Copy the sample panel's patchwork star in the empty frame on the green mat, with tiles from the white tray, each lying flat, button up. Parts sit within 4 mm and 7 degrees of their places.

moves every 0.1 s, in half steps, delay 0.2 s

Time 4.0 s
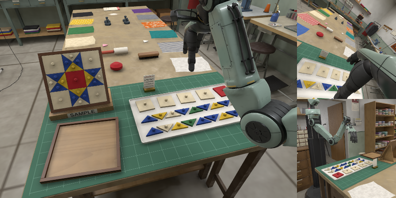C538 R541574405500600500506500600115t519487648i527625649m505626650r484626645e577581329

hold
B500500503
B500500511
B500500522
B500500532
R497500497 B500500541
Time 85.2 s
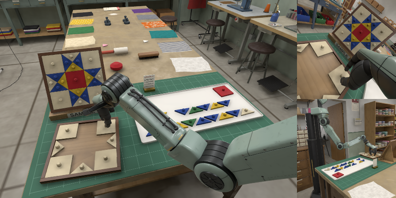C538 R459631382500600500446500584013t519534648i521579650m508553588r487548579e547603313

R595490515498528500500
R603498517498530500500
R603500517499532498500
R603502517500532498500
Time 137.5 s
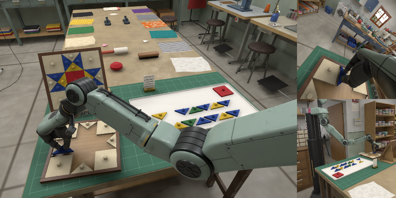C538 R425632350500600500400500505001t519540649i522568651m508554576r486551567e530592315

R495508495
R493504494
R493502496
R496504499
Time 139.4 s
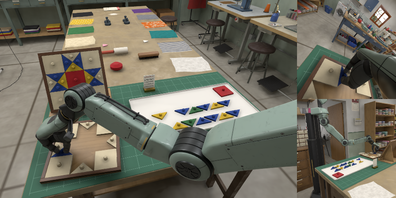C538 R423636349500600500400500505008t519535649i521572650m508554576r486551568e530591314

Ri500499500m499501504r500499506
Rt500502500i501496501m499500503r500499505
R500500500m500500503
Ri500497500m500500503
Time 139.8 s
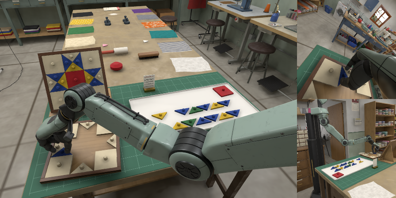C538 R423636349500600500400500506016t520532649i520583649m508553585r486549577e530591314

Rt500501500m500500502
R500498500i500498500m500500502
R500482500i500498500
R504466501i500499500
R521458507500504500500
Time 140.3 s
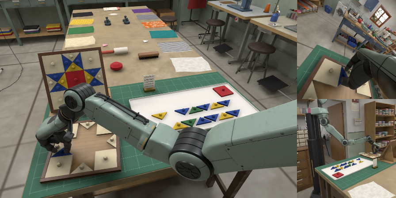C538 R423636349500600500400500506012t520534649i521579650m508553589r486549580e530591314

R542458514500508500500
R567468520498512500500
R586482527499514498500
R597494532500516498500
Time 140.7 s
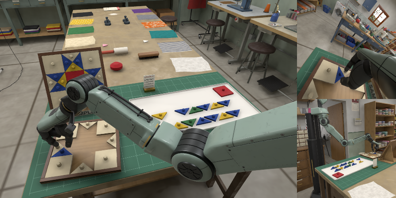C538 R428627351499600500400499509012t520534649i521578650m508553590r486549580e532593314

R599500532500518498500
R599502532499518498500
R599502532499516498500
R599504532499516498500
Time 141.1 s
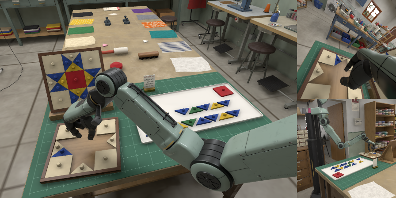C538 R448625357499600500402499521012t520534649i521578650m508553590r486549580e546602313

R599502532499518498500
R599502532500518498500
R601502533501518496500
R601502533499518496500
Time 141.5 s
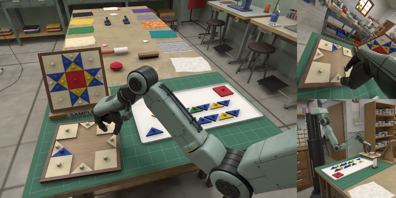C538 R470625364499600500406499534012t520534649i521578650m508553590r486549580e559609310

R599502532499516498500
R591506530500516498500
R584510528500514498500
R565520522500510498500
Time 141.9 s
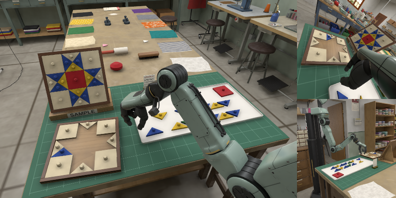C538 R492625371499600500411499546012t520534649i521578650m508553590r486549580e571613307

R546528515500508498500
R523532508
R506528501500502498500
R500516498
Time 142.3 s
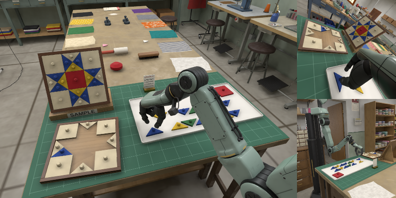C538 R507629375499600500416499554012t520534649i521578650m508553590r486549580e578615302

R500504500
hold
hold
hold
hold
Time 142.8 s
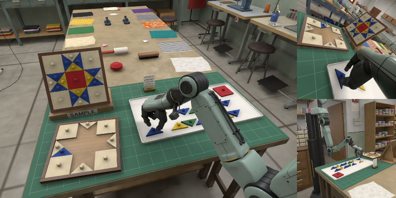C538 R508633375500600500416500554012t520534649i521578650m508553590r486549580e579616301

hold
R500510500t500504500i500497500
R500520500t500506500i500495500
R500520500
R500514500t500505500i501495500
Rt500505500i501495500
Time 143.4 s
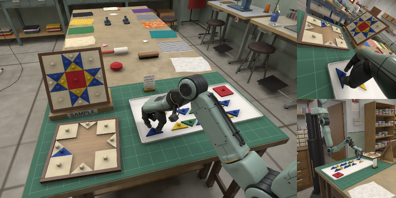C538 R508635375500600500416500554006t520539649i521574650m508553590r486549580e580616300

Rt500505500i501495500
Rt500502499i500498499
R500500500t500505498i500494498m500500498r500500499
R500488500t500509497i501490497m500499496r500500496
R500472500t501510497i502490497
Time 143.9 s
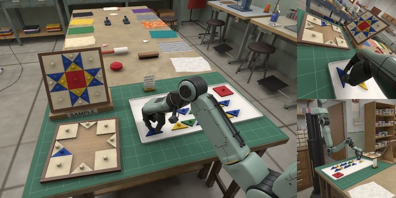C538 R508636375500600500416500554001t520542649i522571651m508553590r486549580e580616299

R494456499t501511497i502490497m500500496r500500496
R481448493500502500500m500500496r500500497
R455452483500504500500i501490497m500500496r500500497
R429464471498506500500m500500496r500501497
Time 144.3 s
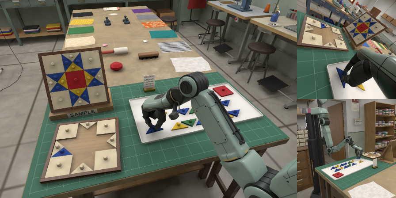C538 R508631375500600500416500554000t519542649i522570650m508552585r486549575e579615301

R412478462498508500500
R403492460500510500500m500500496r500501497
R403498460500510500500
R403500458500508502500m500501497r500501497
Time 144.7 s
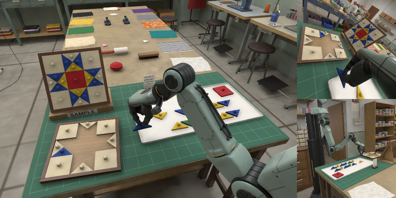C538 R493623370500600500419500558000t519542649i521570650m508553580r486550572e570613305

R407502461501508502500
R416506465502508500500
R435516472500506502500
R454526479500504502500
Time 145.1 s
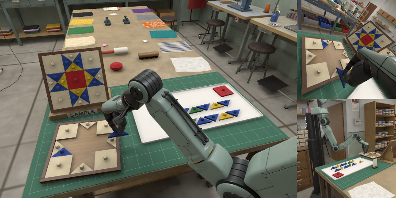C538 R472623361500600500423500564000t519543649i521570650m508553577r486551568e559610305

R478530490
R494526499
R502516500
hold
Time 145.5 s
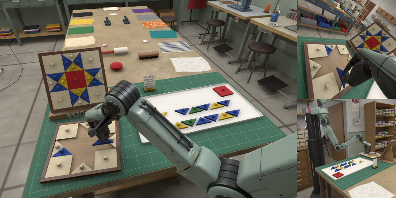C538 R461628356501600500425501567000t520543649i521570650m508554577r486551568e554609304

hold
hold
R500500500500502500500
hold
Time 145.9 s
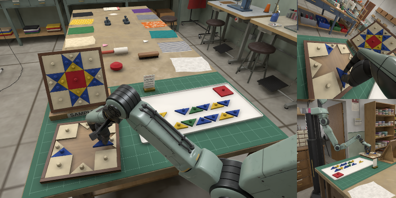C538 R461630356500600500425500567000t520543649i521570650m508554577r486551568e555609303

hold
R502510500
R502520500
R500522500
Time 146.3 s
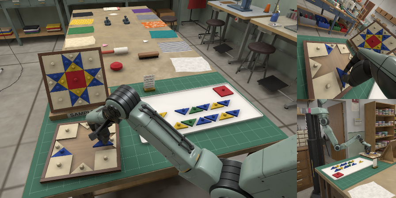C538 R461630356500600500426500567000t520543649i521570650m508554577r486551568e555609303

R500518500
R502514499
R507508498
R509504498
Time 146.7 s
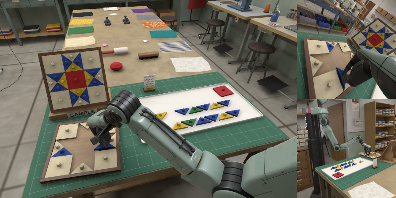C538 R461635356500600500426500567000t519543649i521570650m508554577r486551568e556610302

R507502498
R504502499
R502504500
hold
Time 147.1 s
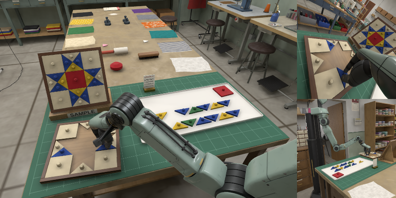C538 R462635356500600500426500567000t519543649i521570650m508554577r486551568e558611301

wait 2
Rt501505499i501495499
Rt500501500i500499500
Rt500499500i500501500
hold
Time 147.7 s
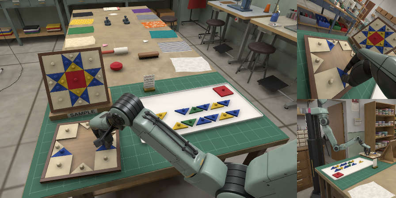C538 R462636356500600500426500567001t519542649i521570650m508554577r486551568e558611301

Rt500499500i500501500
Rt500499500i500501500
Rt500495500i499505500m500500501r500500501
Rt500491499i499507499m500499506r500498505
Rt500491499m500499505r500499506
Rt500495500i499502500m500497506r500499507
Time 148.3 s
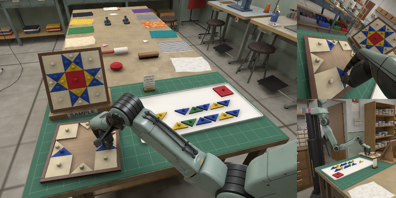C538 R463636356500600500426500567007t519538649i521575651m508553577r486551569e558611301

Rt500500501m500498505r500499506
Rt500502500m500499504r500499505
R500490500m500500503
R500472500t500502500m500501502
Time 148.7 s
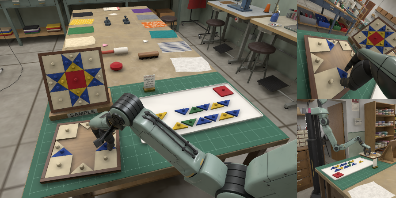C538 R463636356500600500426500567013t519532649i520579650m508550585r486549577e558611301

R511458507500498500500m500501502
R532456520500496500500
R556464534500494500500m499501502
R575478547500490500500
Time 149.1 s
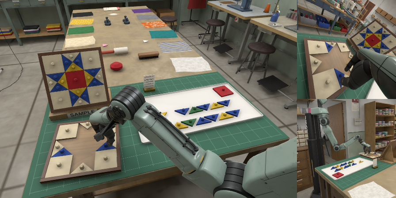C538 R464629357500600500425500566012t519534649i520578650m508551588r486548579e557610302

R585490556498490500500
R591498559498490500500
R591502557500490498500
R591500557500490498500
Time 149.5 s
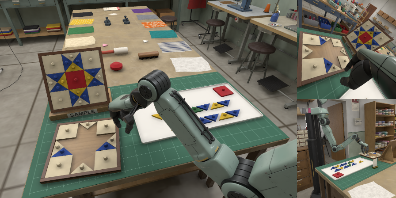C538 R482625368499600500421500561012t519534649i520578650m508552589r486548579e564612305

R591500557500490498500
R591500559500490498500
R591500559500490500500
R591500559500490500500
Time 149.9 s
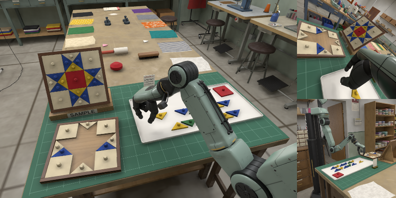C538 R502625380500600500416499555012t519534649i520578650m508552589r486548579e572613308

R591500557500490498500
R593500557499490498500
R589502556499490498500
R583504555500490498500
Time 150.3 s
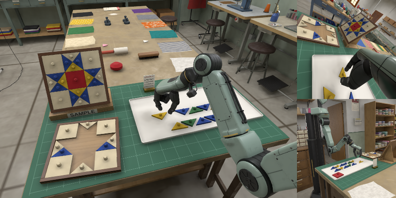C538 R523625393499600500412499547012t519534649i520578650m508552589r486548579e578612313

R571512546500492498500
R554522533500494498500
R532530520
R512530509
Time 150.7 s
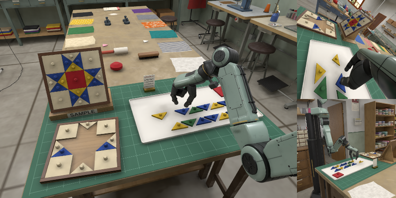C538 R541627404500600500409500541012t519534649i520578650m508552589r486548579e584610321

R502522500
R499510498
hold
hold
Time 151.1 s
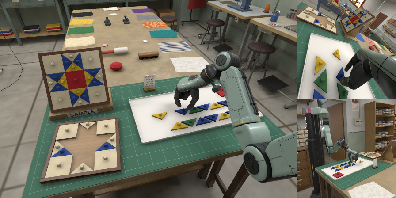C538 R543633406500600500408500540012t519534649i520578650m508552589r486548579e585610321

R500500500
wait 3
R498510500t500504500i500495500
R499520498t500506500i501494500
R500518498i501493500
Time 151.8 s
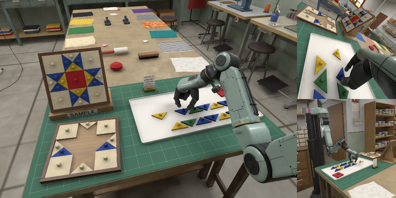C538 R543633406500600500409500540011t519534649i520578650m508552589r486548579e585611321

R500512500t500505500i501493500
Rt500505500i501494500
R500502500t500501499i500497499
Rt501505498i501494498m500500499r500500499
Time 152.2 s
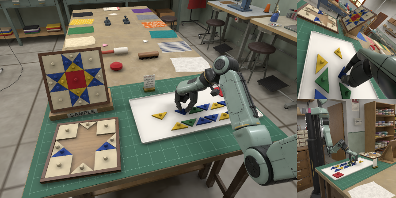C538 R543636405500600500409500540002t519540649i521570651m507552589r486548579e585611319

R500500500t501509497i501491497m501500496r500500496
R500490500t501511497i502490497
R500474500t501509497i502492497m500500496r500500496
R494458499t501505498i501495498m500500496r500500497
R485450494t501504499i500496498m500500496r500501497
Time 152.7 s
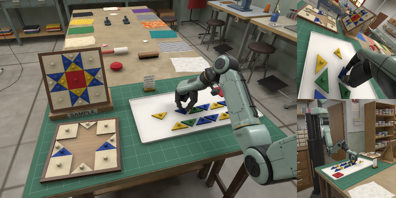C538 R543635405500600500409500540000t519541648i522569651m508552586r486549576e585611319

R461454484m500500497r500501497
R436462476m500501498r500501498
R417476468500502500500
R408490463t501506499i501494499
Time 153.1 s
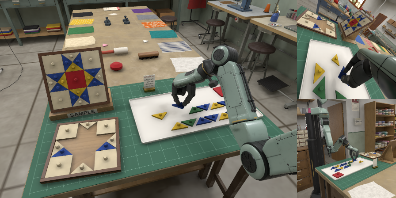C538 R537625403500600500409500540001t519541648i522570650m508552581r486550572e583610322

R406498463500502502500t501505499i501495499
R406498463500502502500t501504499
R404500463500502502500t501505498i501494498
R404500464500502502500t501506498i501493498m500500499r500501499
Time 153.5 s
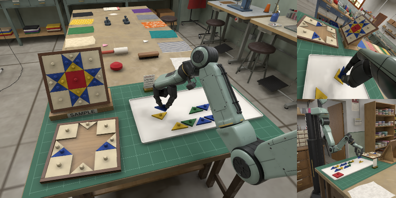C538 R516622395500600500409500542001t519541649i522570650m508553581r486550571e576610320

R404500463500502500500i500494499
R404500463i500494498m500500498
R406500463501502502500t501508498i501492497m500500498r500500499
R406498463501504502500i501491497m500501498r500501498
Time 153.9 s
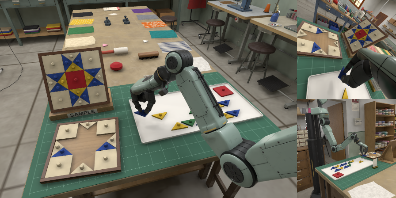C538 R495623387501600499410501543001t519541648i521569651m508553580r486551570e568609319

R406498463t502510498m500501498
R404500463500502502500i502491497
R406500463500502502500i502490497m500500499r500500499
R406500463501502502500m500500499
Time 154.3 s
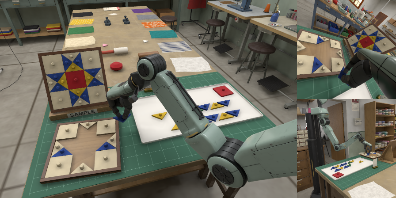C538 R473622379501600500411501545001t519541648i521569650m508554577r486552568e558606317

R406500465501504502500
R406500465
R404498463500502502500
R406500463
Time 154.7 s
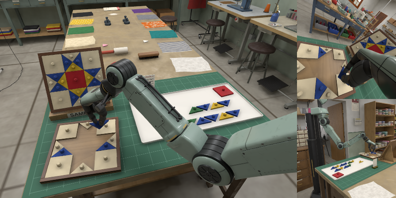C538 R452623371501600500412501547001t519541649i522569650m508554576r486552568e546601316

R411502466501502502500
R421506471
R440516477501502502500
R458526486
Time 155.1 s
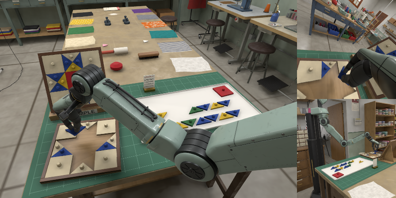C538 R431623363500600500413501548001t520541649i522569650m508554576r486552568e533594315

R479528495
R496526501
R503516503t502508497i501492497
R504506501500500500500t501505498i500495498
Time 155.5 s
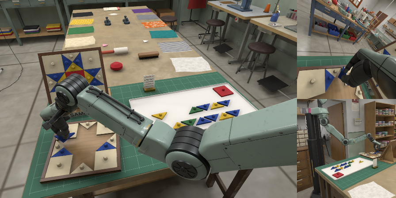C538 R423628360500600500413500549001t520541649i522569650m508554576r486552568e527590314

Rt501504499i500496499m500499502r500499502
Rm500499503r500499503
Rm500499503
Rm500500502r500499502
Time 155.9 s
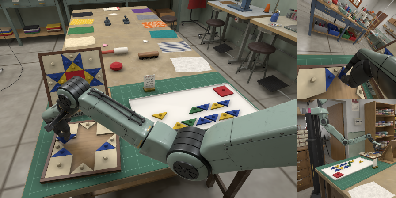C538 R423630360500600500413500549002t520541648i521570650m508554577r486551569e528590314

hold
hold
R500510502500502500500
R500520502
R500522500
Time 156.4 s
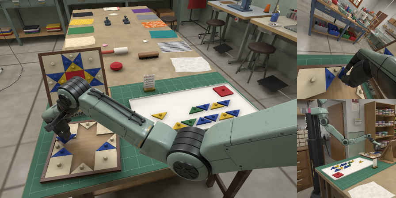C538 R423630361500600500413500549002t520541649i521570651m508553580r486550571e528590314

R498518500
R496514501
R493508502
R491502502
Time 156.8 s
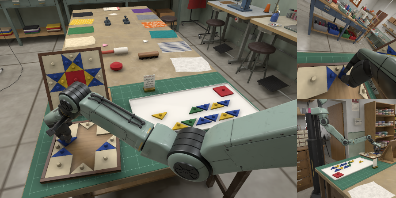C538 R423635361500600500413500550002t520541649i521570651m508553580r486550571e528591313

R494502501
R496502501
R498504500
hold
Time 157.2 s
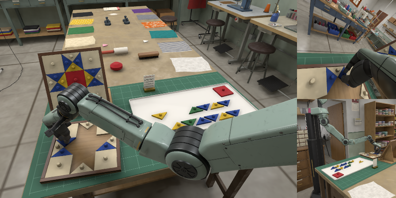C538 R422636361500600500413500550002t520541649i521570651m508553580r486550571e527590314

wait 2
Rt500502499i500498499
Rt500501500i500501500
Rt500499500
Ri500501500
Rt500499500i500501500
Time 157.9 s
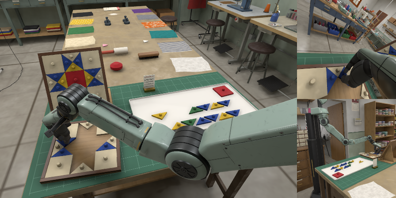C538 R421636361500600500413500550004t519539649i521571651m508553580r486550571e527589314

Rt500498500i499502500
Rt500495500i499506500
Rt500494500i498510500m500499504r500499504
Rt500496500i499510500m500498505r500499506
Rt500499500i499507499m500499505r500499506
Rm500499504r500500504
Ri500500499m500500503
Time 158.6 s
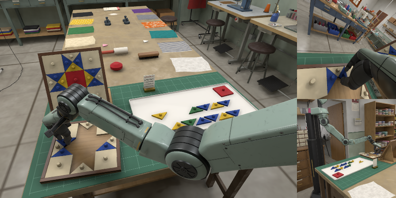C538 R421636361500600500413500550013t519533649i520579650m508552583r486549575e527589314

R502490500i500497501m500500503r500500502
R502472500
R514458503500504500500i500497501m499501502
R535454508500512500500i500498500
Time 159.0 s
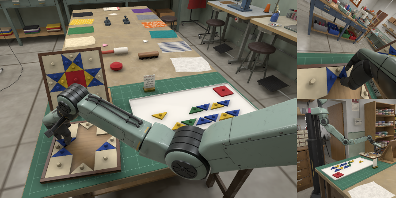C538 R421635361500600500413500550014t519534649i520581650m508552588r486549579e527589314

R563464513500518500500
R586478519500524500500
R602490522499528498500
R607498524499530498500
